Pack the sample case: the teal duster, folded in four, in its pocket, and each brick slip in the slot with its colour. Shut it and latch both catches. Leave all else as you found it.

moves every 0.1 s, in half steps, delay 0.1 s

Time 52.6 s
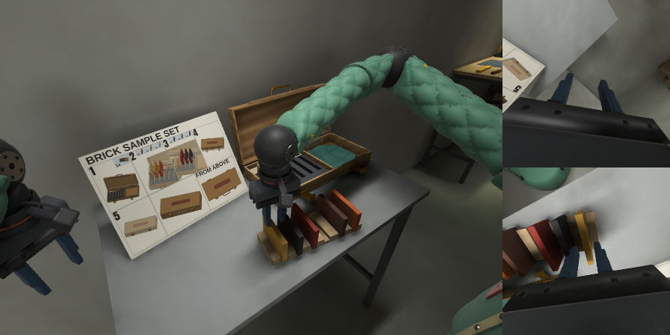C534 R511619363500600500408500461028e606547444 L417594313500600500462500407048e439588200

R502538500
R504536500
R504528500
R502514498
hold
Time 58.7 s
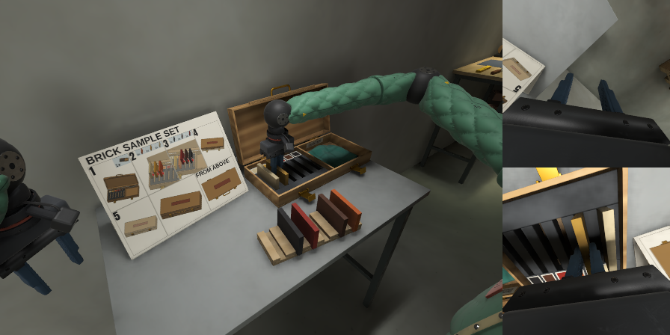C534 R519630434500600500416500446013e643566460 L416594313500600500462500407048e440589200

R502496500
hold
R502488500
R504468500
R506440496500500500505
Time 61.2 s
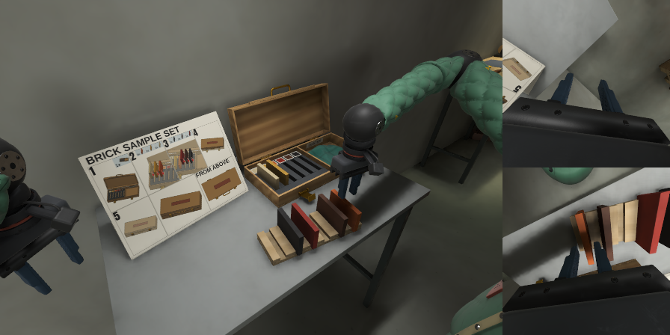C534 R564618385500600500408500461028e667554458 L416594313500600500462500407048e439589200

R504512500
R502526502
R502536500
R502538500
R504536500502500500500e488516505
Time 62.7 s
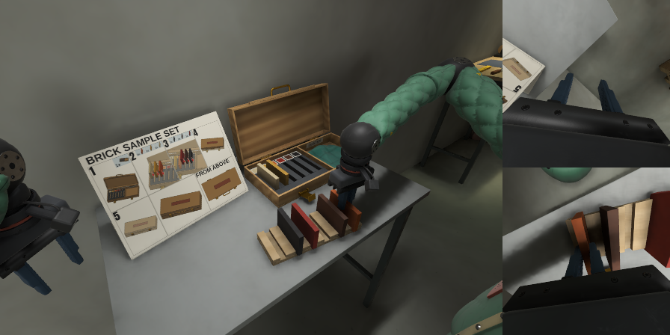C534 R564629385500600500408500461013e665560459 L417594313500600500462500407048e439589200

R504478500
R504452500
R502420498e507464490
R500398502e507454486
R491390515e507456486
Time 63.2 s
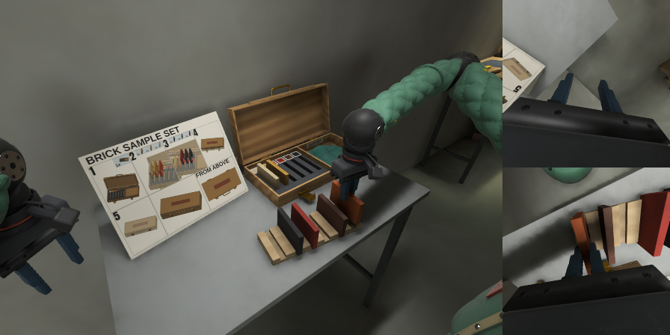C534 R564618386500600500408500461013e666556458 L417594313500600500462500407048e439589200

R479402535500498500500e503470490
R461438561500494500500e492492497
R448474584500492500500e482508503
R441496592500492500500e475520508
R439500596500492500500e469524510
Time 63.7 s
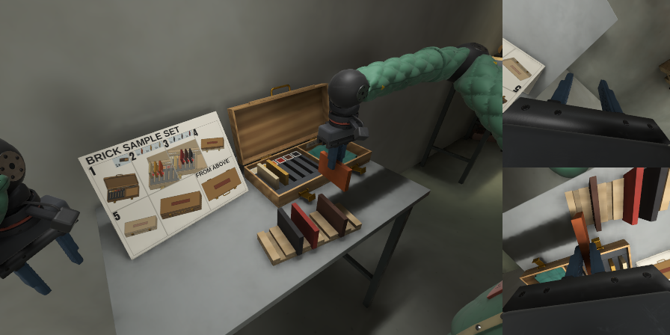C534 R554602400500600500410500457013e667549456 L416594313500600500462500407048e439589200

R439500594502492500500e465522509
R439500594502492502500e463518507
R437502594502492502500e456514505
R439504594502492500500e452514504
R441512590502492500500e451522506
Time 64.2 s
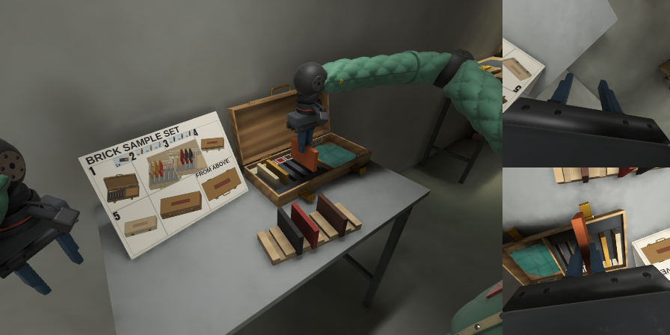C534 R538603425500600500413500450013e660554458 L417594313500600500462500407048e439589200

R448526582500492502500e453526507
R466552556e463532507
R484574527
R495574508502498500500
R502558500
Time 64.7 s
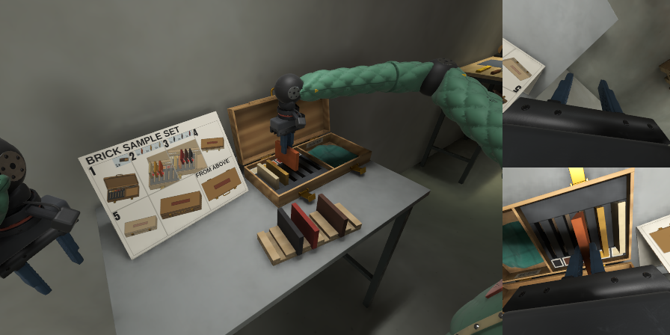C534 R528615440500600499416500447013e653560459 L417594313500600500462500407048e439589200

R502532498
R502510500
hold
hold
hold
R504500500
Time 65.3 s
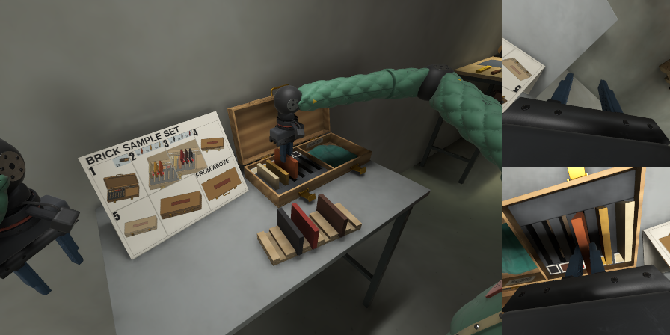C534 R527622440500600500416500446013e652564460 L417594313500600500462500407048e440589200

R502504498
R502508498
R502508500500500502500
R504508500
R504508500
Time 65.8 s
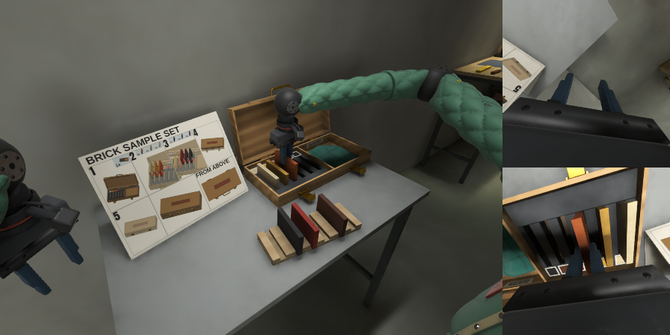C534 R527624440500600500416500446013e652565460 L416594313500600500462500407048e440589200

R502508498
R502508498
R502508498
R502508500e486502499
R502508500
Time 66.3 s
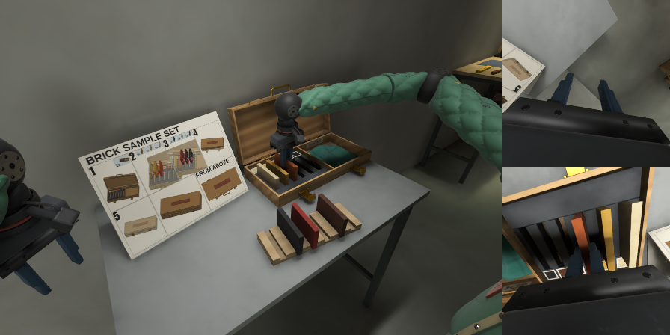C534 R527628440500600500416500446013e653567461 L416594313500600500462500407048e440589200

R502506500
R504508500
R504506500
R504502498
R502498498
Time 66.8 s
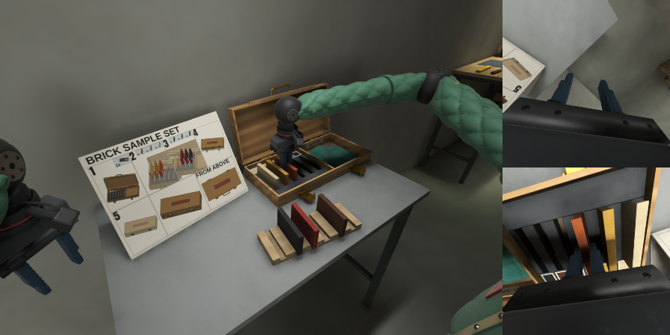C534 R527630440500600500416500446013e653567461 L417594313500600500462500407048e439589200

hold
hold
R502496500502500500510
hold
hold
hold
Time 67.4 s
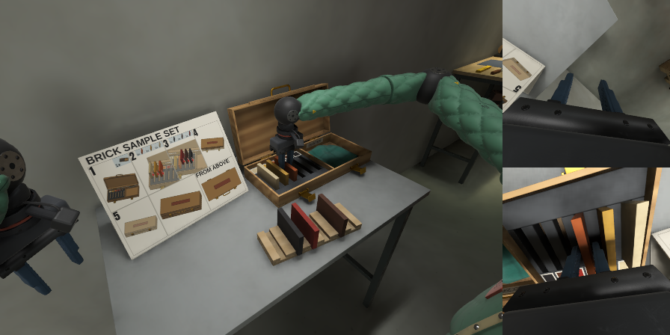C534 R527630440500600501416500446023e652567461 L417594313500600500462500407048e439589200

R504492500
R504474500
R502448496500502500505
R503424490
R504416474e488466493
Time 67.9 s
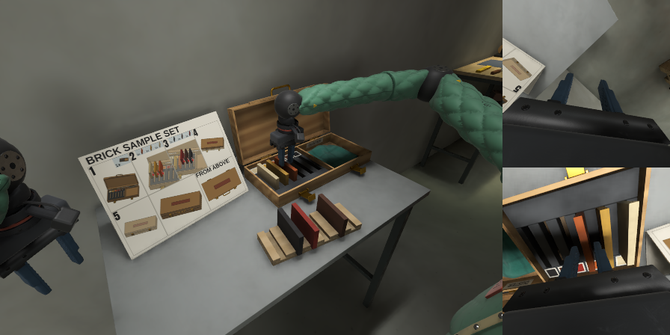C534 R527623439500600501415500447028e653565460 L417594313500600500462500407048e439589200

R506432444498504502500e485464491
R508460416498506500500e478474492
R509482400500506500500
R510492396500506500500
R510494394500508500500
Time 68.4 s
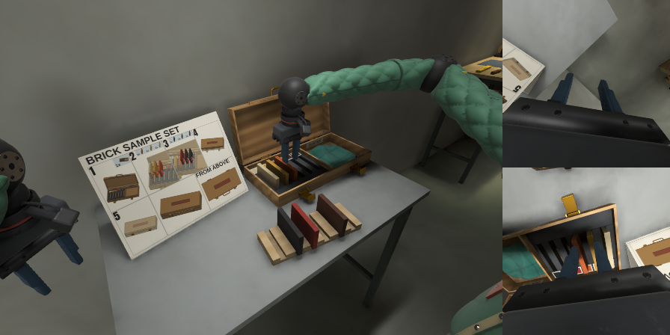C534 R529611420499600501413500450028e650557458 L416594313500600500462500407048e439589200

R510494396498508500500e458486493
R510496392498508500500e455482491
R510496392498506500500e449480488
R510496392498506500500e445482486
R509498398500506500500
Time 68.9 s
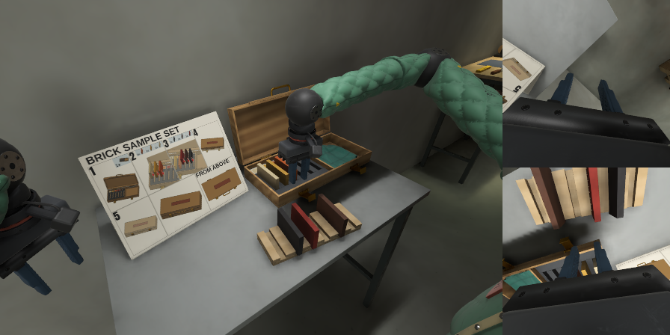C534 R531611393500600500410500456028e641551456 L417594313500600500462500407048e439589200

R509508398500508500500
R508516412498506500500
R506532444498504500500e456508493
R506536476
R505522492
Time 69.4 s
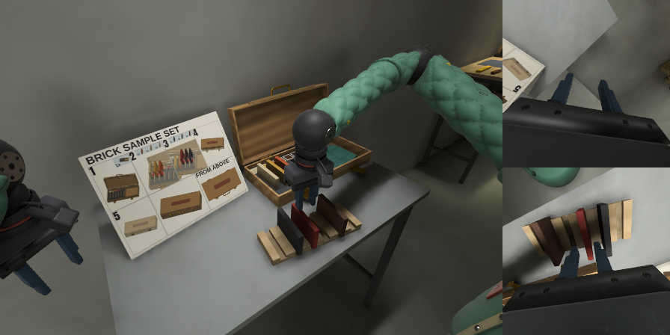C534 R532616372500600500408500461028e629548452 L416594313500600500462500407048e439589200

hold
hold
R502498500
R502502500
R502514502
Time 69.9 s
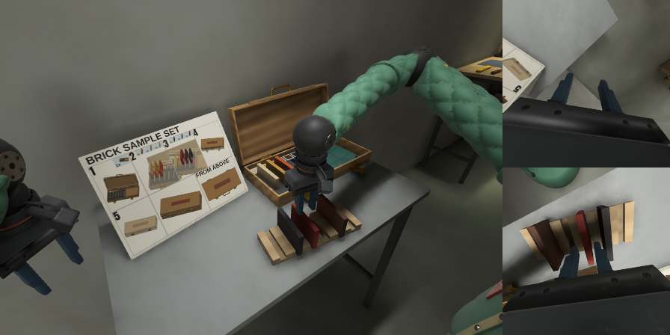C534 R532618372500600500408500461028e628549453 L417594313500600500462500407048e439589200

R502526502
R504536500
R504538500
R502536500
R502526500
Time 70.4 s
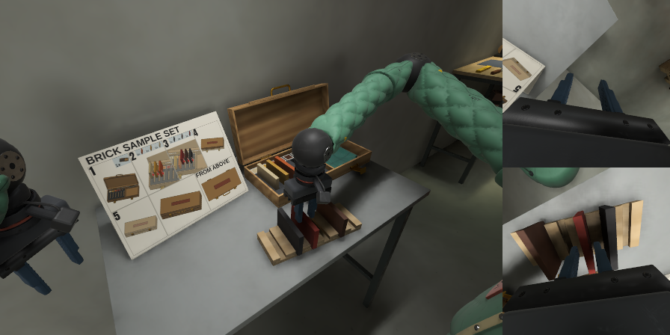C534 R532626372500600500408500460028e627554454 L416594313500600500462500407048e439589200

R502514498
hold
hold
R502496500500500500471
Re494500500
R502498500
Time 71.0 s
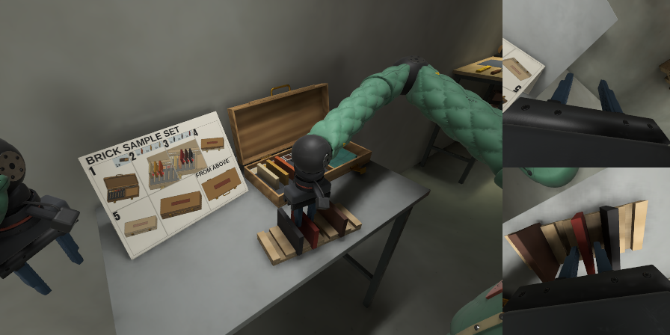C534 R532629372500600500408500461028e626556454 L417594313500600500462500407048e439589200

hold
hold
hold
R504478500
R504454500
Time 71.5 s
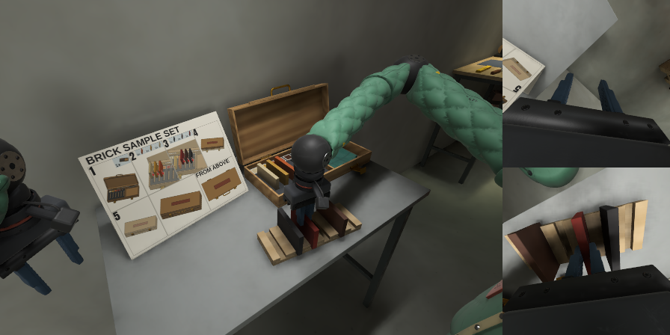C534 R532629372500600500408500461013e626555454 L416594313500600500462500407048e439589200

R502424498e507466490
R502402500e511456489
R503392514500498500500e519458489
R504402534e530470496
R507436569500496500500e544496507
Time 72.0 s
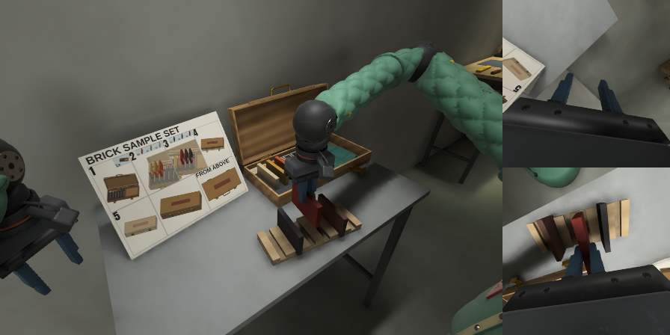C534 R532608374500600500408500460013e630546452 L417594313500600500462500407048e439589200

R507466595500494500500e553516516
R508490609500492500500e555530520
R508498611500492500500e549534518
R508500609502494500500e545530515
R508498607502494500500
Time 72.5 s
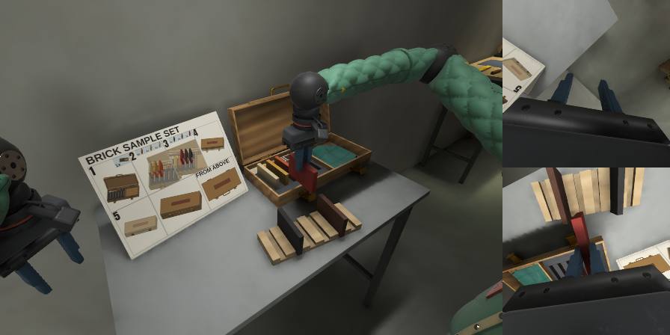C534 R533602399500600499411500454013e645548455 L417594313500600500462500407048e439589200

R510498611502494500500
R510500609500492500500
R508502609500492500500e527524508
R508502607502494500500e522520506
R507512601502494500500e516524507
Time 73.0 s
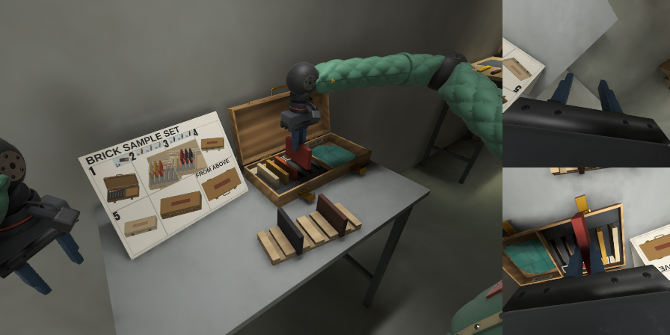C534 R535603428501600499414500449013e657555458 L417594313500600500462500407048e439589200

R507526591502494500500e509532509
R506552561e501532508
R504572528
R502570506
R502556500500500502500
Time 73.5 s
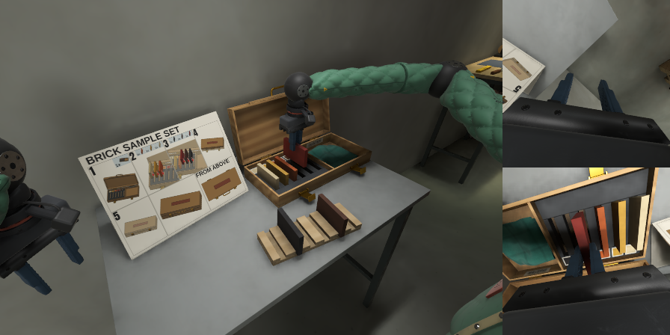C534 R536616445501600500416501446013e661562460 L417594313500600500462500407048e440589200

R502530498
hold
hold
hold
hold
R502502500
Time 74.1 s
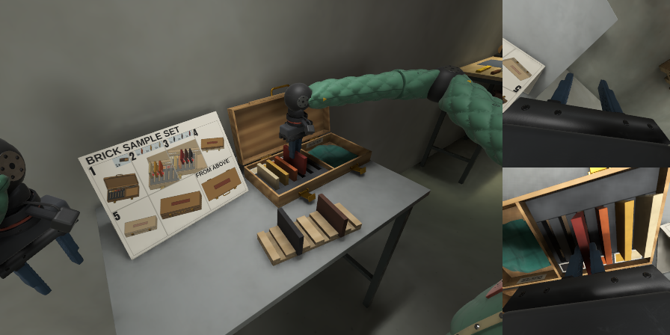C534 R536622445500600500416500446013e662566461 L417594313500600500462500407048e440589200

R502506500
R504508500
R502508498500498500500
R502508498
R502508500
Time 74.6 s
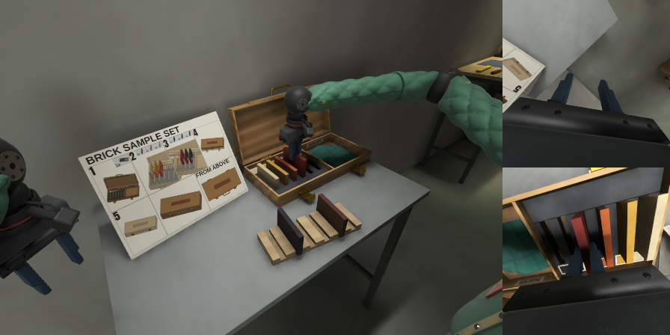C534 R536624445500600500416500446013e662567461 L417594313500600500462500407048e440589200

R504508500
R502508500
R502506500
R502506498e488504501
R502508498e490504501
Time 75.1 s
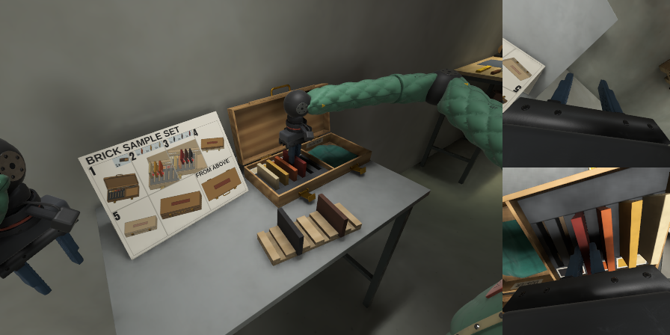C534 R536627445500600500416500446013e661569461 L417594313500600500462500407048e440589200

R502508500e488506501
R504508500e490508501
R504506500
hold
hold
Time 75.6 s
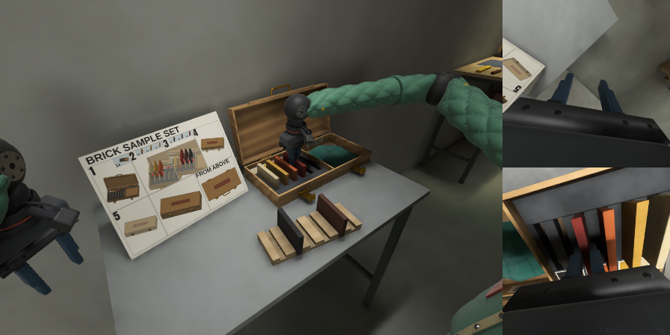C534 R536630445500600500416500446013e661569461 L416594313500600500462500407048e440589200

R502496498
hold
R502498500500500500510
hold
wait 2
R502490498
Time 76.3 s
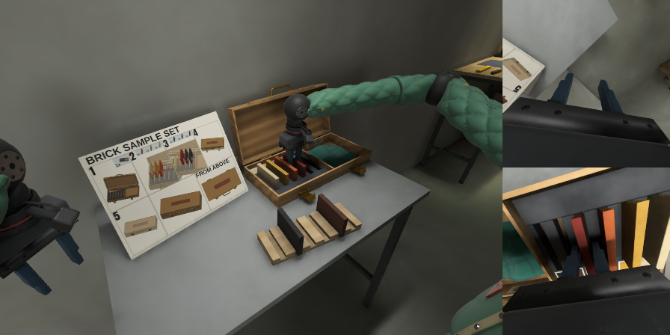C534 R536630445500600500416500446023e661569461 L417594313500600500462500407048e440589200

R502472498
R502450498500500500505
R505426492
R510418479500502500500e494466494
R518434447500504500500e496468494
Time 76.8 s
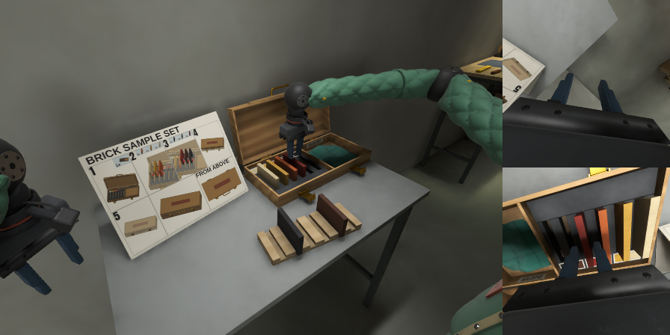C534 R536619444500600500416500446028e661566461 L417594313500600500462500407048e440589200

R524456420500506500500e500478496
R529478404500508500500e498488498
R529492404500508500500e492490497
R529496400498508500500e488490497
R530496398498508500500e484488497
